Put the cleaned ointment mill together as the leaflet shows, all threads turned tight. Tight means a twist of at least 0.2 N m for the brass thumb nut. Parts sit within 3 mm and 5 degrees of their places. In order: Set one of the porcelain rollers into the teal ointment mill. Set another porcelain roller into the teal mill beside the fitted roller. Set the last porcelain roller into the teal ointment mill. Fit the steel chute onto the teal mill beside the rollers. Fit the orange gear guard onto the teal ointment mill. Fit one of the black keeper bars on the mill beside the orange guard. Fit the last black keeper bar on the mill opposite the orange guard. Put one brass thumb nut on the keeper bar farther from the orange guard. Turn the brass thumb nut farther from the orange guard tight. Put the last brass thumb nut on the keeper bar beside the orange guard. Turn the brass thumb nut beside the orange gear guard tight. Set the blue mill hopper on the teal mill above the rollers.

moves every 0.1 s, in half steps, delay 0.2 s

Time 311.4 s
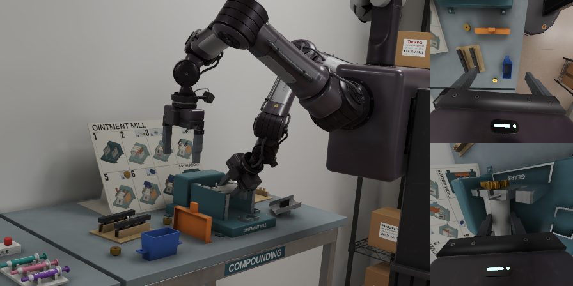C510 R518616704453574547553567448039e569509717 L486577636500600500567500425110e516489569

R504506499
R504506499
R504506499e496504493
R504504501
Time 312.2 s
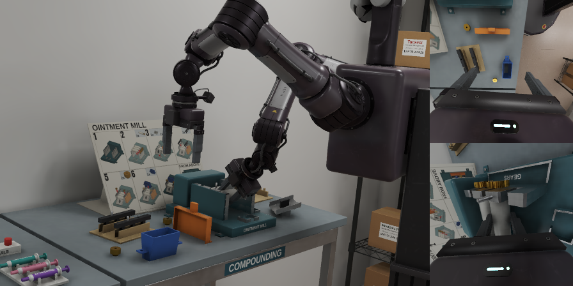C510 R518619704452574547553567448039e568511716 L486577636500600500567500425110e516489569

hold
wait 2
R502498499501500502511
hold
hold
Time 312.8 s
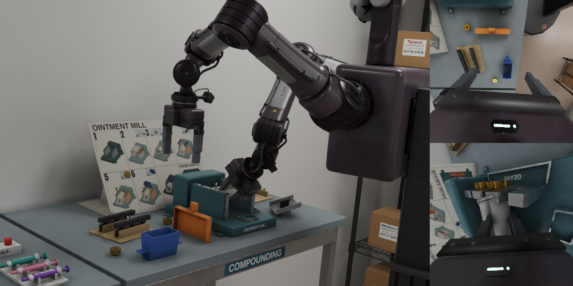C510 R518619704452574547553567448039e568511716 L486577636500600500567500425110e516489569

hold
hold
R514484492499500498500
R527464479
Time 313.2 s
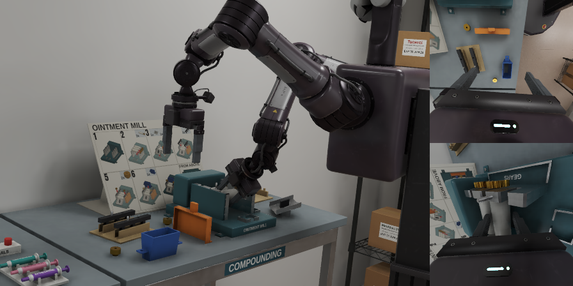C510 R518619704452574547553567448050e568511716 L486577636500600500567500425110e516489569

R528444477499500498500
R524426482497500497500e524448510
R525410501493500492500e549414518
R532400522488500487500e577406541
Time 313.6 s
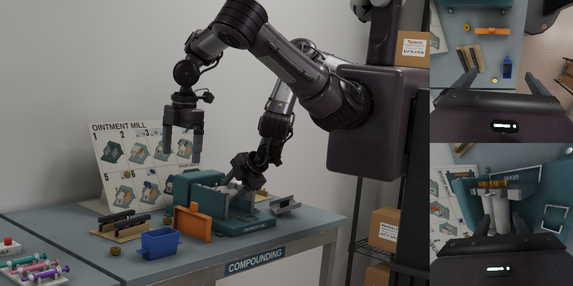C510 R522610700453575546554566448050e571503716 L486577636500600500567500425110e516489569

R543432554487498485500
R553478586485498484500e596494611
R544510610482498482500
R521518619482498482500
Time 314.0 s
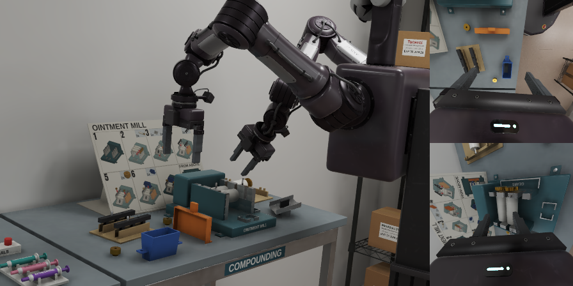C510 R530593707460583539560556443050e591490733 L486577635500600501567500425110e516489569

R507516619484498482500e583552579
R500514617483498480500e565562564
R499514620483498480500e547560546
R497514620484498482500e523544527
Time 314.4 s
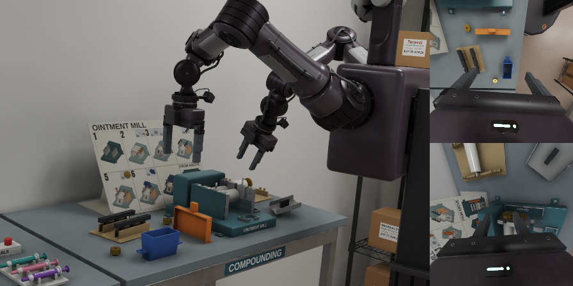C510 R534597734473592527568538437050e610500751 L486577636500600500567500425110e516489569

R499514620484498482500
R496514618485496484500
R495522614485496486500e457534496
R496532610487498485500e438544488
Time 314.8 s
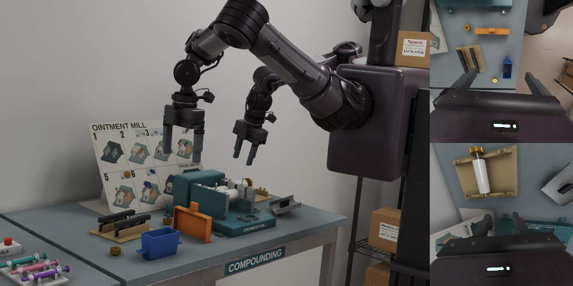C510 R533600761487598514573519435050e611508755 L486577636500600500567500425110e516489569

R498548590488500487500
R499564565491500490500
R501564537496498493500e439566477
R502554514499498496500
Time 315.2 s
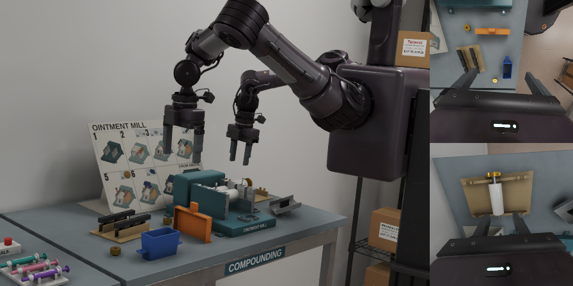C510 R531610783497600502575503434050e598518752 L486577636500600500567500425110e516489569

R504534501499500498500
R503512497
hold
hold
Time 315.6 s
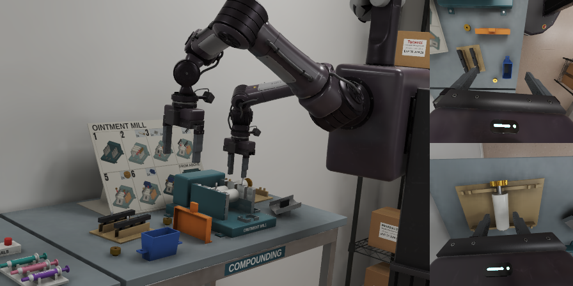C510 R531620786500600500576499435050e593526750 L486577636500600500567500425110e516489568

R502500499
R504520499
R504540499
R504544499
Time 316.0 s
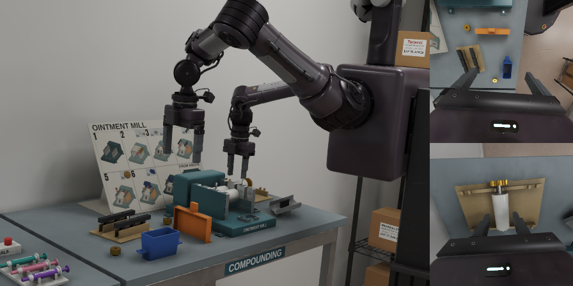C510 R531621786500600500576500435050e593527749 L486577636500600500567500425110e516489569

R503536497e484538490
R503520497e489528491
Re489514493
hold
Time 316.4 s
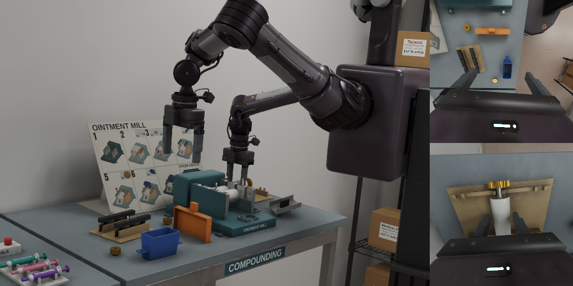C510 R531630786500600500576500435050e591533748 L486577636500600500567500425110e516490568

hold
hold
hold
R505500496
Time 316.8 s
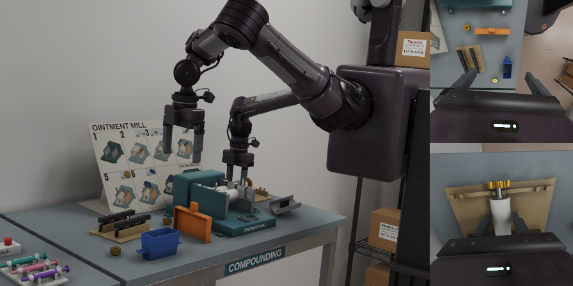C510 R531630786500600500576500435050e591533748 L486577636500600500567500425110e516490568

hold
hold
hold
R505498496501500502485
hold
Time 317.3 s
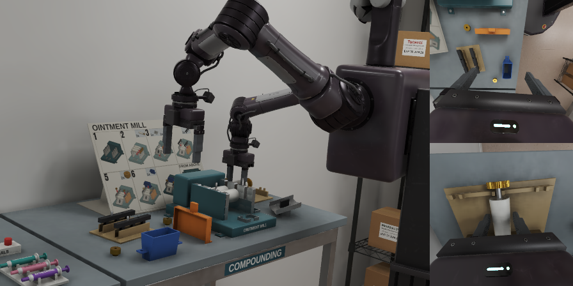C510 R531630786500600500576500435050e591533749 L486577636500600500567500425110e516490569

hold
hold
hold
R503498497
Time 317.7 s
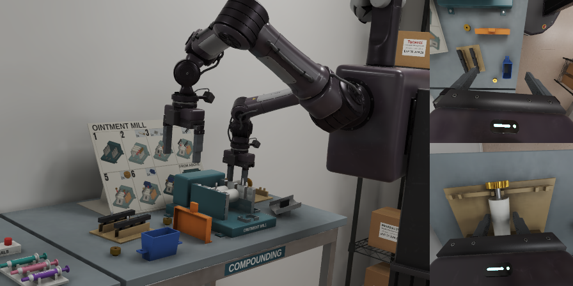C510 R532630786500600500576501435045e593533749 L486577636500600500567500425110e516490568

R503484497
R503460497
R503430497503502503500
R503404495506502506500
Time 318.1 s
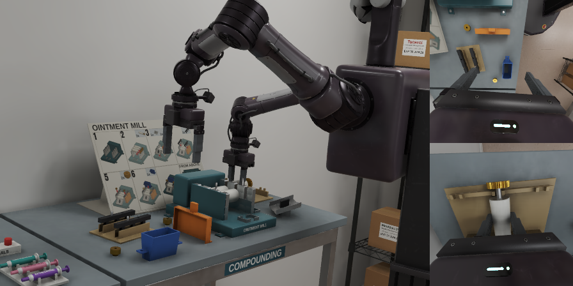C510 R531629786500600500576500435039e593531750 L486577636500600500567500425110e516490568

R502392480509502510500
R500392460512502513500
R497410434515500514500e555452515
R495436409515502514500e543468510
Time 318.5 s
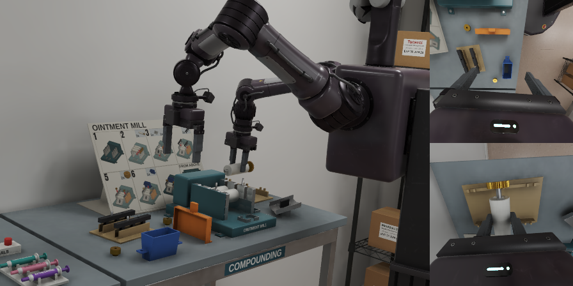C510 R531608784494600506575509434039e606518756 L486577636500600500567500425110e516490568

R493462394515502516500e529482506
R493480387516502518500e513492502
R494490385514502519500e495496497
R494492385516500518500e476492490
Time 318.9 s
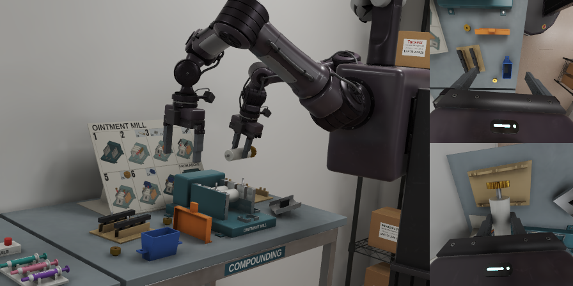C510 R530596764482596519572526435039e615513758 L486577636500600500567500425110e516489569

R494492385516500518500e457492484
R494492385515502516500e439480472
R494492385513502517500e420458449
R494490385513502517500e407434422
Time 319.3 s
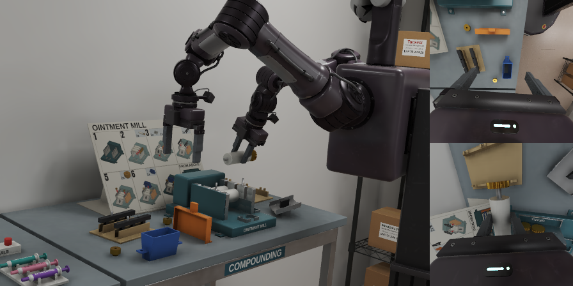C510 R528595738469590531566544439039e607510754 L486577636500600500567500425110e516489569

R496494384515502516500e397430395
R499498385513502517500e400436371
R500512396510502514500e410456362
R499528415510502512500e424482366
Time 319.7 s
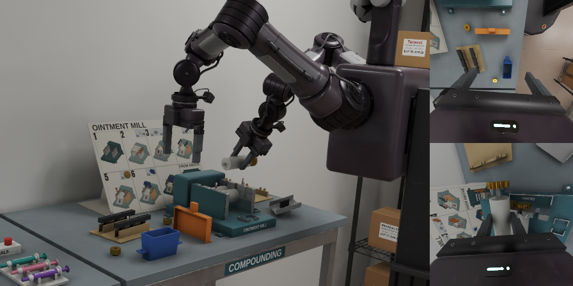C510 R527595713458581541559559444039e585495731 L486577636500600500567500425110e516489569

R500538444507500508500e443510402
R503538476504500505500e465526452
R505528496e480524483
R504512501e492512494
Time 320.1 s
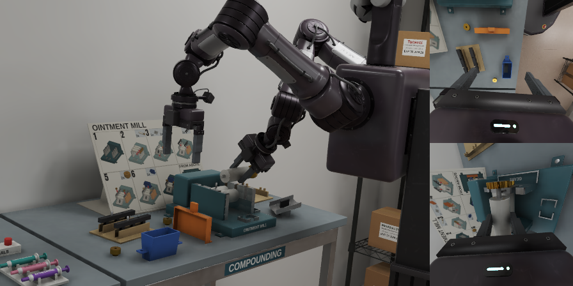C510 R526601696453575547554566448039e572495710 L486577635500600500567500425110e516489569

hold
hold
hold
hold
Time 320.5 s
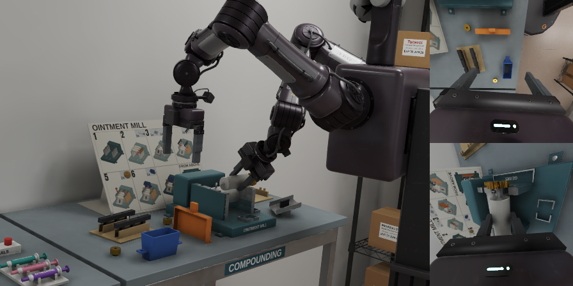C510 R526605697452574547553567448039e572497709 L486577636500600500566500425110e516489569

R503496503
R502496506
hold
hold
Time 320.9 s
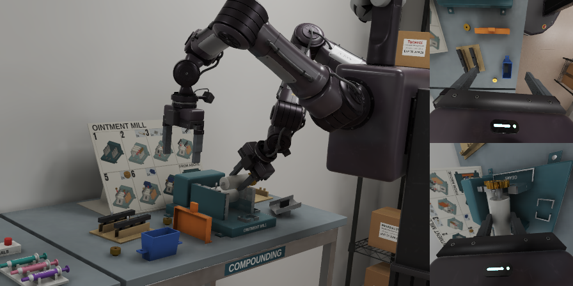C510 R526604697452575547553567448039e572496710 L486577636500600500567500425110e516489569

hold
hold
R504498501502500501500
hold
R504502501502500499500
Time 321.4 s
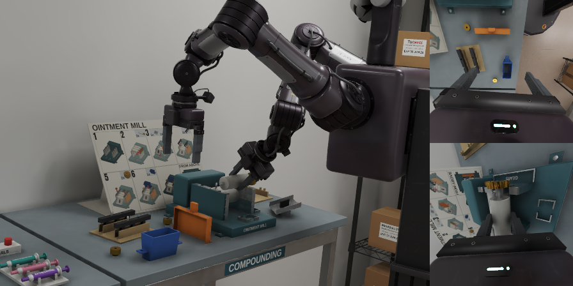C510 R525604697452574547553567448039e571497709 L486577636500600500567500425110e516489569

R504506499
R504508499
R502508499
R502508501
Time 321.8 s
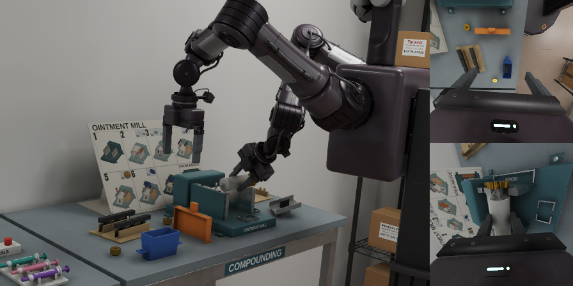C510 R526606697453574548553567449039e571498708 L486577636500600500567500425110e516489569

R504506501
R504506501
R504508499
R504508499
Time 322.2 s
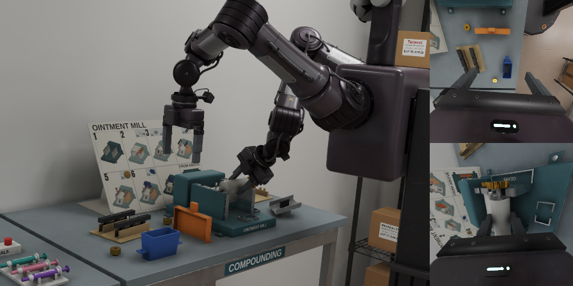C510 R525608697453574548553567449039e570500708 L486577636500600500567500425110e516489569

R504508499
R504506501
R504506501
R504506501
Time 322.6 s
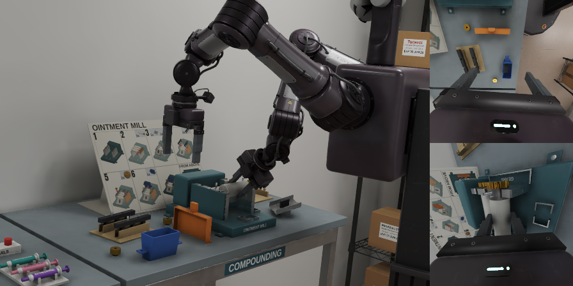C510 R526611697453574548553567449039e569502708 L486577636500600500567500425110e516489569

R504508501
R504508499
R502506499
R502506499
